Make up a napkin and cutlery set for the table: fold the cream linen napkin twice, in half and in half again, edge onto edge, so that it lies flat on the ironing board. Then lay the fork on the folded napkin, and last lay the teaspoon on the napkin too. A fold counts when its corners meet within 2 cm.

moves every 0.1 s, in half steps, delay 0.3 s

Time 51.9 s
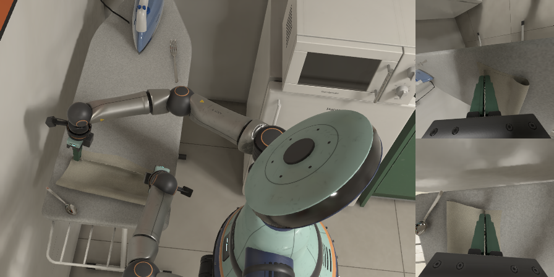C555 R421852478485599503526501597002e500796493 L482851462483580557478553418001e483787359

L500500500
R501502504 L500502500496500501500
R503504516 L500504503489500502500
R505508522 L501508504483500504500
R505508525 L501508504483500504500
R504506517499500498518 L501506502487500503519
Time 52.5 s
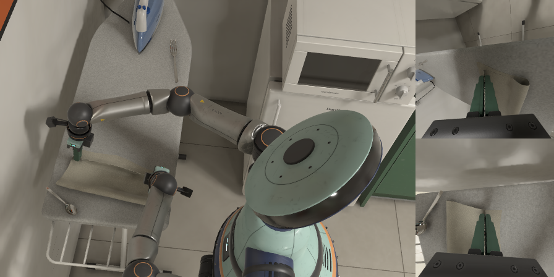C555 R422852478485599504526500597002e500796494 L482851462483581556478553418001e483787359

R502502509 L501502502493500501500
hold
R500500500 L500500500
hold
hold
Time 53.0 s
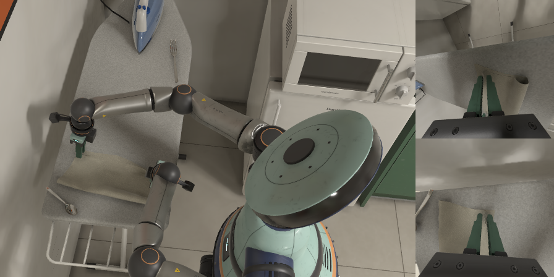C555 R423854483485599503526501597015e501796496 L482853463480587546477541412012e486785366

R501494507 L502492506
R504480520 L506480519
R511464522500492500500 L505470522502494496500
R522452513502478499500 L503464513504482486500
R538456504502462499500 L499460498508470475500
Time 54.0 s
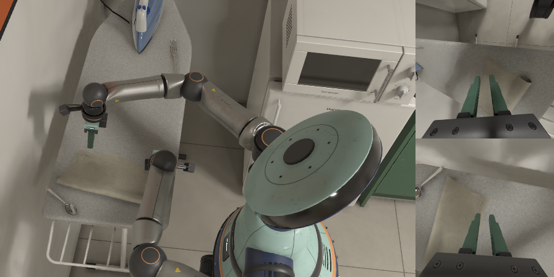C555 R434843487486599499492500600020e509793505 L482841465486587546509548413020e486782366

R613498474498440501505 L497478460504450459500
R597500459498436504500 L499498462504450459500
R585500448497434505500 L499514462502450459500
R579498442495434504500 L497528463500452457500
R572500446495436504500 L499534469499454459500
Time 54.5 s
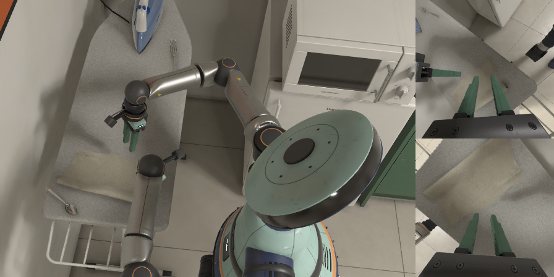C555 R463842483487599491438499579027e532793521 L482832455498588548564538433027e482781355

R556506455497442505500 L499534474500456463500
R544514465498460504500 L499538480499468474500
R539524469498482501500 L498546483500486487500
R532534475 L500550487
R517542486499500498500 L499548493500500500500
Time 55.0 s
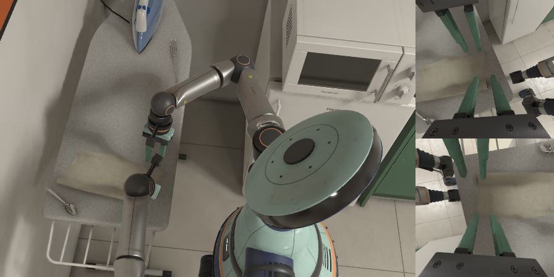C555 R482842470490598482405496532027e542793525 L481839446509586549595508469027e480787346

R506536495 L500536497
L500518500
hold
R500500500
R500500500
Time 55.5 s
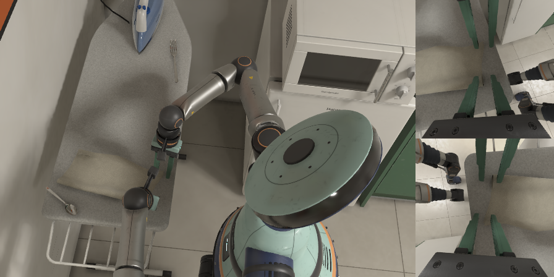C555 R487851465491598481404496528027e545795525 L481851444511586549596504472027e480794343

R485496505500500500495e490492498
R459492511
R428488517500500500491
R402486521
R389488522510500499500
R391494517526502496500
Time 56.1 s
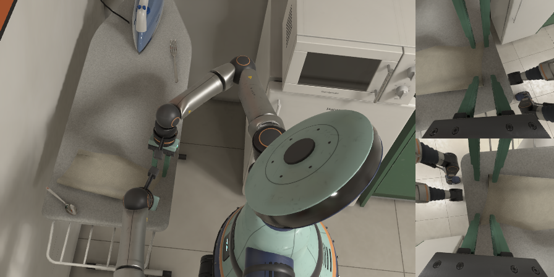C555 R483850467491598481404496528022e542794525 L481851444510586549596504472027e480794343

R390498513536502493500
R384500510537502494500
R384502510536502496500
R393502510536502496500
R406504510533500495483
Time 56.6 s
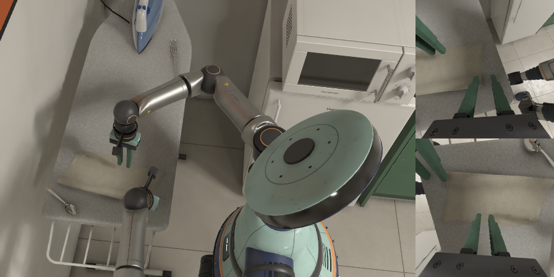C555 R455848472495600495404497528017e518795513 L481851444510586549596504472027e480794343

R426508509524500498500
R441514511516500500500
R454528514
R463536516
R476532521
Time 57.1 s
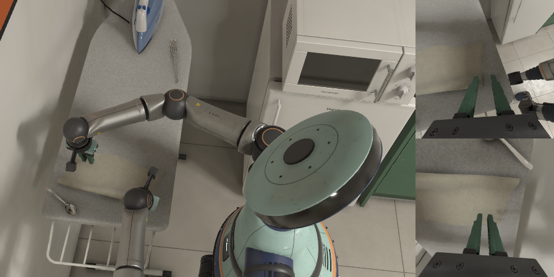C555 R429849474502597523404495528007e495792486 L481851444510586549596504472027e480794343

R487520525501500502500
R499510527 L500500500
R506504529498500501500
R508502528488500505500
R507502523477498507500
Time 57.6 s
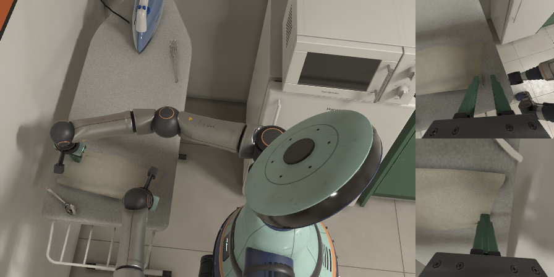C555 R421856479502597526404494528000e491795473 L481851444510586549596504472027e480794343

R506502519468498509500
R503504513465498509500
R502508509478498505500
R501510507
R501510504500500500500
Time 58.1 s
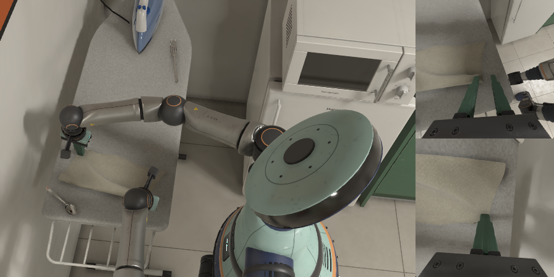C555 R423857486497599511404494528000e496796486 L481851444510586549596504472027e480794343

hold
hold
R501506504
R501490504
R501474504
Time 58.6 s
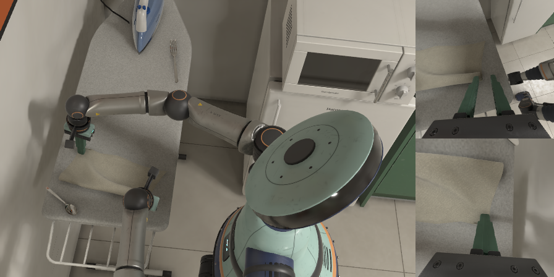C555 R423857487493600501404493527000e498797491 L481851444510586549596504472027e480794343

R500464500
R499468498
R500482500
hold
hold
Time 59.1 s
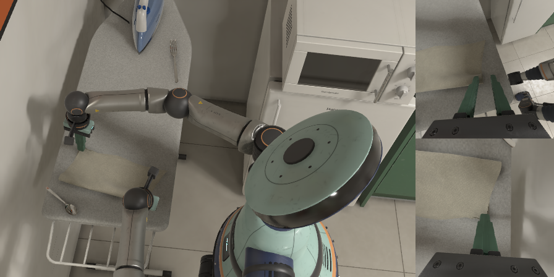C555 R423854487494600501404494528000e498795491 L481851444510586549596504472027e480794343

R499500496502484499514
R496500493504464499500
R497500490504448499500
R497500490506438498514
R498498489507434499500
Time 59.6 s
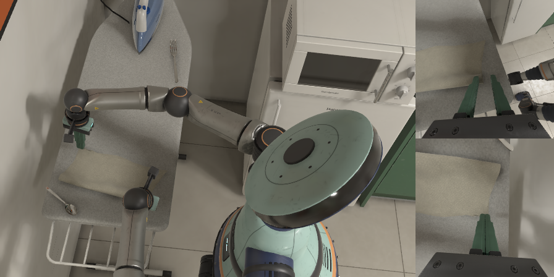C555 R423850487494600502403494523004e498793491 L481851444510586549596504472027e480794343

R497498487507432499513
R497500490506432498500
R497502487507430496507
R497502487507432496500
R497500487506432498506
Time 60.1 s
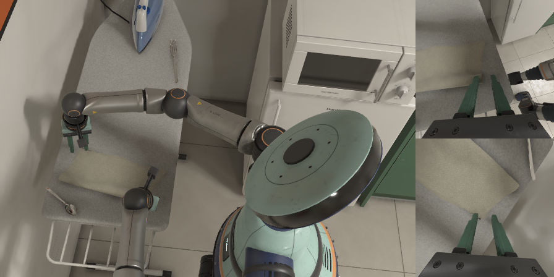C555 R422850484494600503406496467035e497793489 L481851444510586549596504472027e480794343

R497502487506432498500
R497504490506436498504
R497502490506448498500
R499502493503460497500
R499500496502478499500
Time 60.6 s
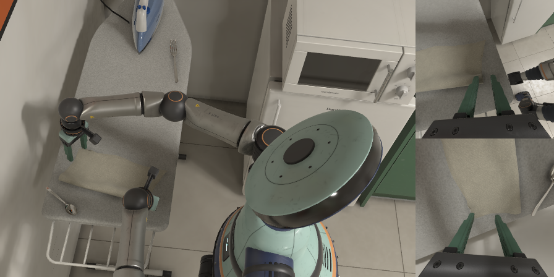C555 R421850481495600505445501417048e495792486 L481851444510586549596504472027e480794343

hold
hold
hold
R503510500
R504524499
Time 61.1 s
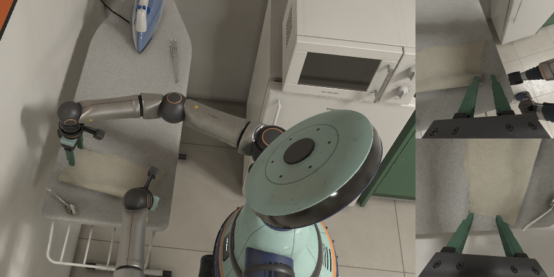C555 R421851479494600506472504404052e495792485 L481851444510586549596504472027e480794343

R506530498
R504526499
R503520500
R500512500
R500508500
hold
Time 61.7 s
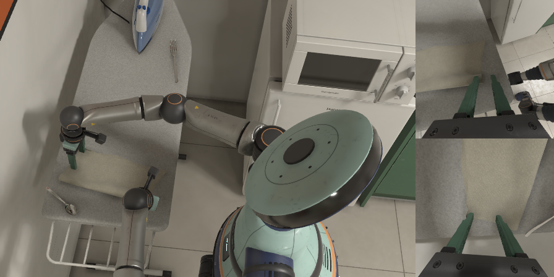C555 R422856479494600506472505404052e495795486 L481851444510586549596504472027e480794343

R500506500
hold
R500506500502500499519
hold
R500504500
hold
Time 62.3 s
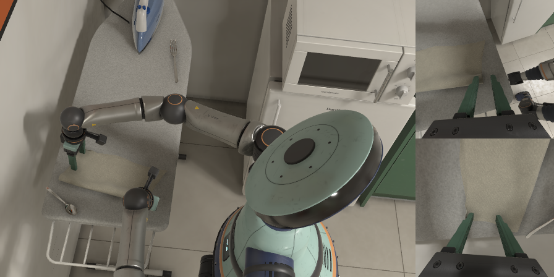C555 R422857479494600506472504404052e495795486 L481851444510586549596504472027e480794343

hold
R502500499
R500498500497500500500
R496498501491500502500
R496498501490500503500
R498502501494500502500
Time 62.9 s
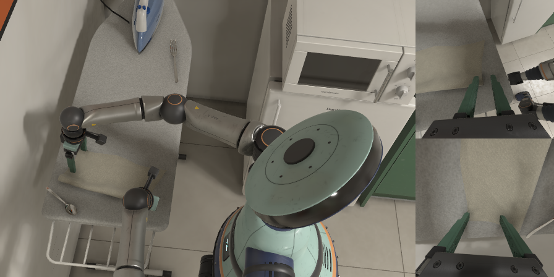C555 R422857479495600506472504404071e495795486 L481851444510586549596504472027e480794343

R499504498
R499504498
R500496500
R500482500
R503470497
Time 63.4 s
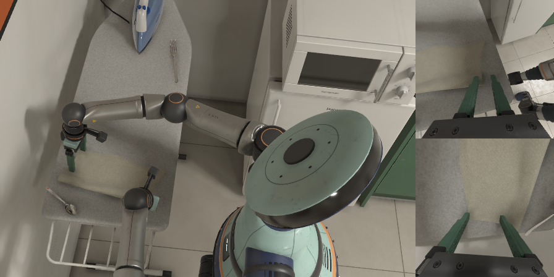C555 R421857479493600500472498404071e496796487 L481851444510586549596504472027e480794343

R512460495
R513464497
R507480499
hold
hold
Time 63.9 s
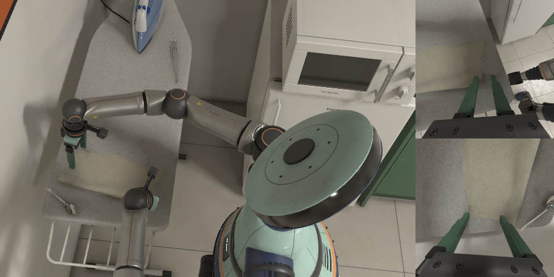C555 R422851478493600500472498404071e497793489 L481851444510586549596504472027e480794343

hold
R521498497497514500496 L498500501
R546496495493530498490
R572492491490546498500 L500500503
R589490487487556498493 L498500504
R595490487486562496500 L497500503
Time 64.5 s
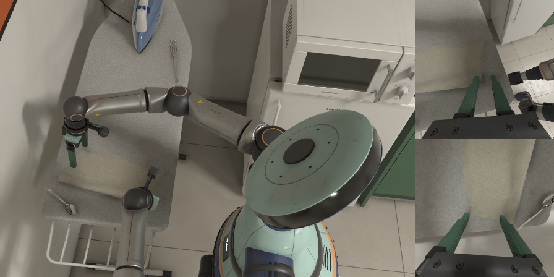C555 R425848478493600500468498405067e499792492 L481851444510586549596504472027e480794343

R593490489486564496493 L497500503
R587488488485564495500 L495500504
R586490487485562492493
R586490487485562492500 L497500503
R590490488487564490494 L495500504
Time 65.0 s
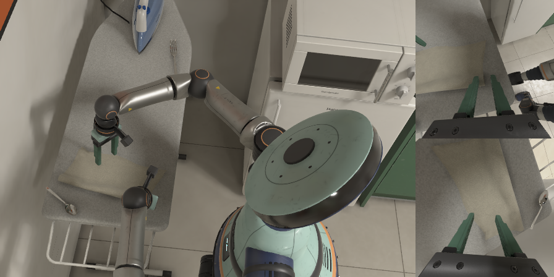C555 R447846475491599494426490434047e515794511 L480851445510586549596504472027e480795343

R590490488487562490500 L495500504
R585492488485562489493 L497500503
R570494490485560489500 L497500503
R554502493488552489500 L497500503
R544516493492534494500 L497500503
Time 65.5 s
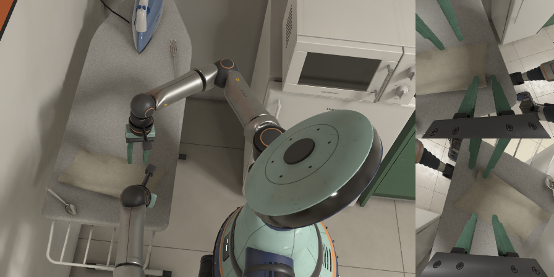C555 R470843471491599487401489487034e532794521 L479851446510586549596504472027e480795345

R539528493495516497500 L497500503
R526536496499506498500
R510538499 L500500503
R503526500
hold
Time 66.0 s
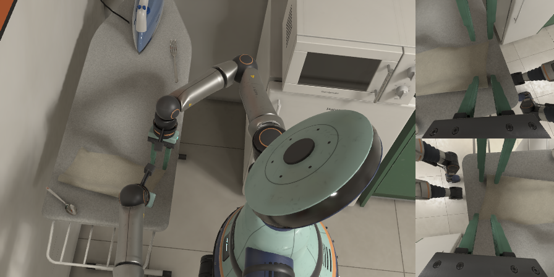C555 R485845469490598481404496527027e546793526 L479851446510586549596504472027e480795345

hold
hold
R496504498496500501500 L500510500
R490510495491500502500 L498526501
R489518494491500502500 L497534503
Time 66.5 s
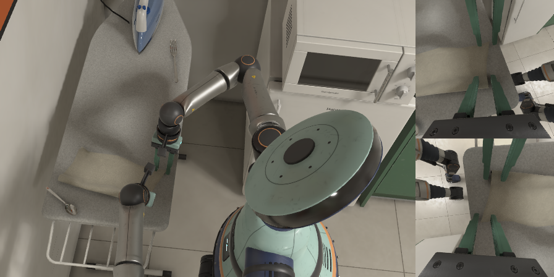C555 R487851469490598481404496527027e547794526 L479851447510586549596504472027e480795346

R489524494 L497530503
R493526495 L498522501
R497524500 L498514501
R497520503 L498512501
R498514501 L500510500
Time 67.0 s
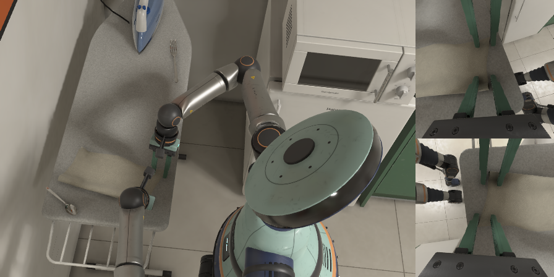C555 R485855467489597477404496527027e547795526 L478856447510586550596504472027e481798346

R498512501 L500508500
R498510501
R498508501500500500500
R498506501
hold
R498504501
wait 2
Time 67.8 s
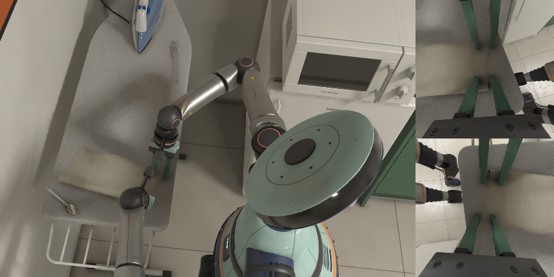C555 R485857467489597476404496527027e547796526 L478856447510586550596504472027e481798346

R491504502 L491506502
R485504505 L483506504
R481504506 L475506505
R481504506 L477506507
R488504505500500500490 L483506504500498503490
R493504504500500500490 L491506502498498501490
R497506503500500500490 L497506500500500500490
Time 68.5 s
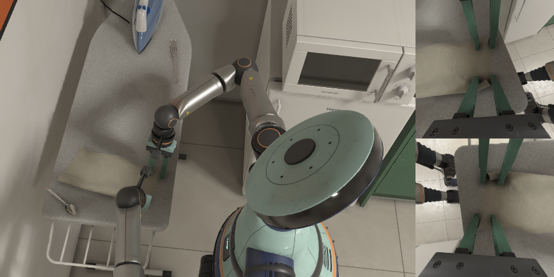C555 R482857468489597476404496527027e545796525 L476856448511586550596504472028e481799348

R503506500502500499491 L500506500500500500491
R503506500500500497492 L502508499500500500494
L502508499497500500500
R504506499500500497495 L504508499497500500495
hold
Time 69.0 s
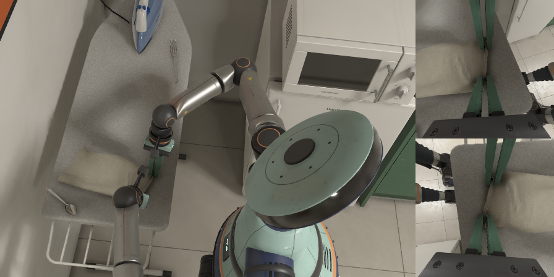C555 R480857468488596476404495527006e545796525 L474856449510586550596505472005e481799348

R503506500
hold
R503496500 L503498497
R506480500 L506480498
R507464499 L506464498
R509460498 L509460498
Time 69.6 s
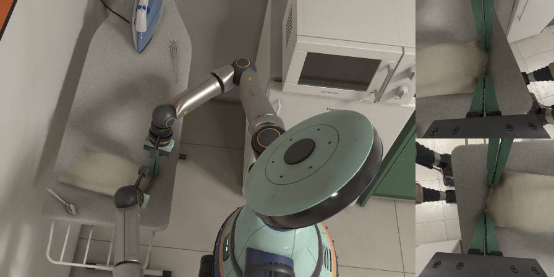C555 R481857468489597476404496527002e544796525 L474856448509586550596505473002e481799348

R504472499 L506472498
R503488500500500500500 L502486499
hold
hold
hold
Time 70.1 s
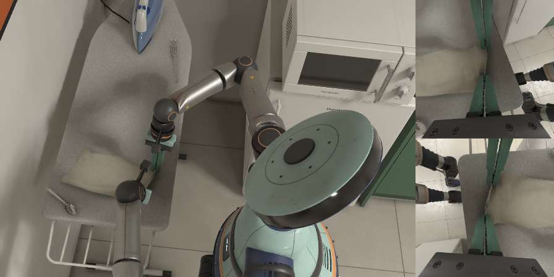C555 R482849468489597476404496527002e545795525 L476849448510586549596505472002e480794347

R519482494 L520482496
R541462489 L542462490
R561446482499500498500 L559444486
R570440480499500496500 L568438484500500500500
R562444481 L564442485
R548454485 L551452488500500500500
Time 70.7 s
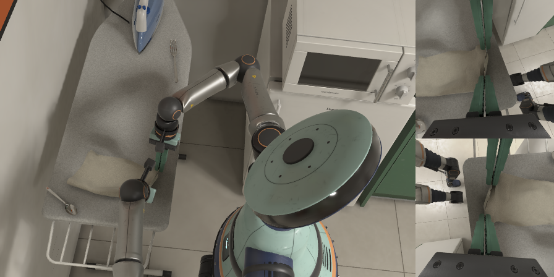C555 R485846467489597476404496528002e548793526 L479846447510586549596505472002e480792346

R510468497500500497500 L511468498
R471480509499500496500 L472480508500500500500
R439484515 L441484517498500501500
R425482520 L428482520500500503500
R429482519500500500500e448498489 L432482519
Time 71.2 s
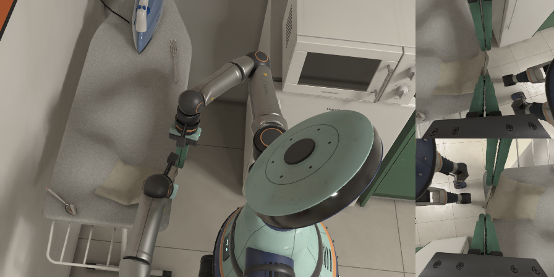C555 R499831463490597476404497528002e553790527 L493831443509586549596506473002e480782342

R444486514e460496490 L444486514
R470494508e478496493 L470492508
R490498503500500500500 L490498503
hold
hold
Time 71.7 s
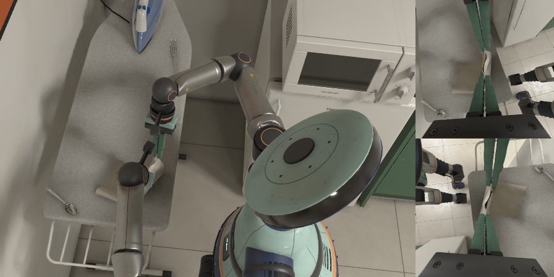C555 R484827467493597475404500528002e540790524 L478827448508587549596506472002e481782348

hold
R484518500500502500500 L482516497504502502500
R466536500497502500500 L463534497507502502500
R455550499496502501500 L451550498510502502500
R454554502495504504500 L449556499510504505500
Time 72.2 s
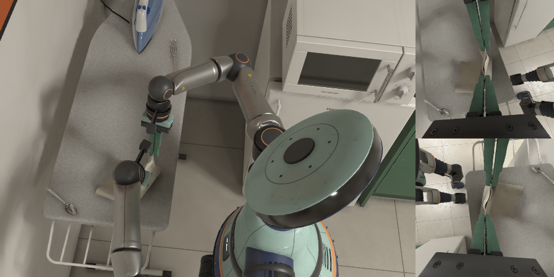C555 R481827468493597475404500528002e539790524 L475826449508587549596507473002e481782348

R463552503 L459552498508504503500
R470546505498502501500 L467546502
R475542505498502501500 L473544505504500502500
R480542507 L477544504504502502500
R482540507498502501500 L480540504504502502500
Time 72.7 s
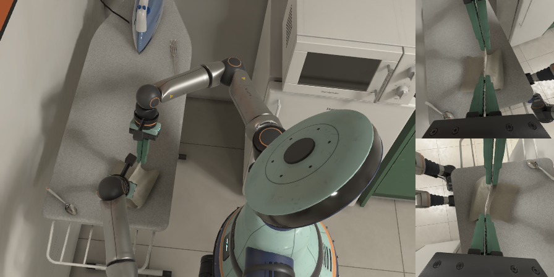C555 R471839468491596472405500530002e535794522 L464838449508583556595511470002e480793346

R484536506 L483534504503500503500
R491522505 L489522502501500502500
R497506503500500500500
hold
hold
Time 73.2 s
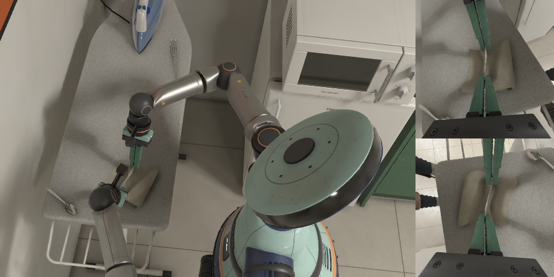C555 R466849470490595471405500531002e533798521 L458849450508581559594513470002e481800349

R488502505 L493502501
R478504505 L487504503
R483504504 L490504503
hold
hold
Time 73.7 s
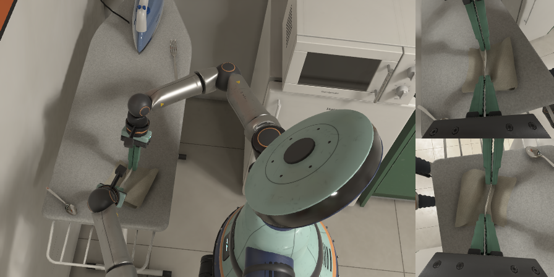C555 R464851470490595471405500531002e532799521 L457850450507580559594514469002e481801349

hold
R497504503 L497504500
R495506504500500500518 L496506501500500500517
R497506503 L497506500
hold
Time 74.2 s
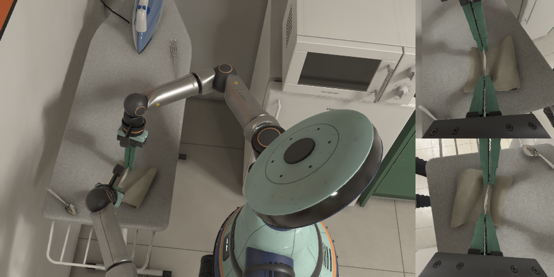C555 R462852471491595471405500531002e531799520 L455851451507580559594514470002e482801351

hold
R497498500 L498498501
R487486503 L487486506
R477472507 L478472508
R484460506 L484460506
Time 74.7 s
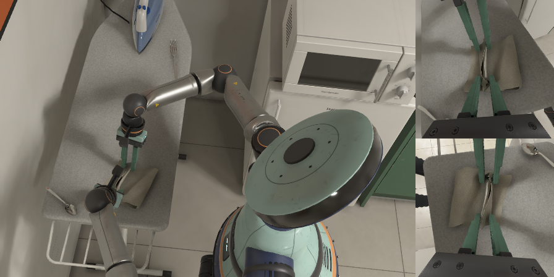C555 R461853471491595471405500531020e531799520 L455852451507580559594514469019e482802351

R494454502 L494454502
R498450501 L500450500
R500456500 L500456500
R500476500 L500474500
R500492500
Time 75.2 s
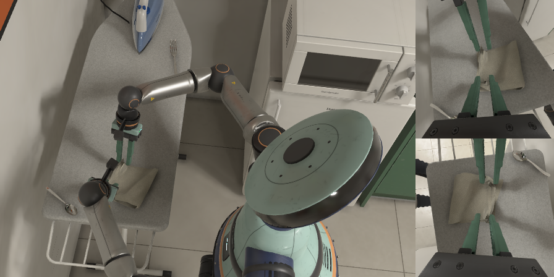C555 R458846472491595471405500531020e528797519 L451845452507580559594514470019e482797354

hold
L500500500
R502504499500500500507 L502502499500500500505
R509518495500500503500 L513518497497500497500
R515536493502500506510 L527534495495500494506
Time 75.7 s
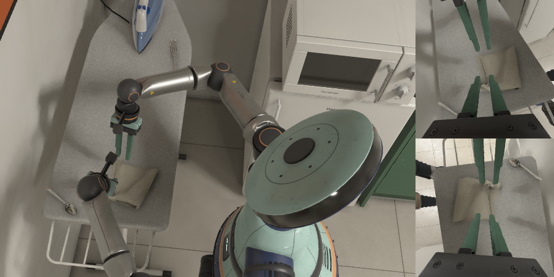C555 R458839472491595471405500531020e527796519 L451838452507580559594514470019e482794354

R518542493502500509500 L533542495493500492500
R515544493501500507500e522502510 L532546494492500491500
R510540497501500504500 L523542496
R503534497 L511536498
R500532500 L502534499
